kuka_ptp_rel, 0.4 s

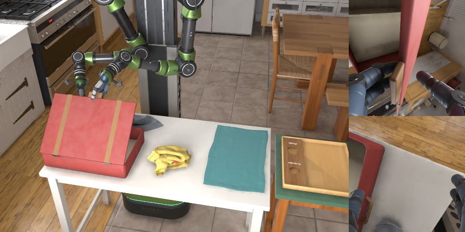R joints 70 -32 124 49 -93 85, 242 -361 137, 17 0 -99, -89 -42 -16, 126, tips 0 -75 146, 12 74 147, -12 74 147. L joints -59 -2 114 -53 -51 -110, 435 -182 299, 52 -42 -74, 82 0 57, 27, tips 0 23 145, 12 -22 147, -12 -21 146. Torso joints 748. Base. Camera 1875 528 1232, -81 -18 -56, -21 98 -1

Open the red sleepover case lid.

L: PTP_REL {A1 6.83, A2 7.73, A3 -0.18, A4 14.44, A5 -6.30, A6 -11.89}
L: GRIP(26.3)
L: SET_middle({middle_x 0.0, middle_y -1.0, middle_z 0.0})
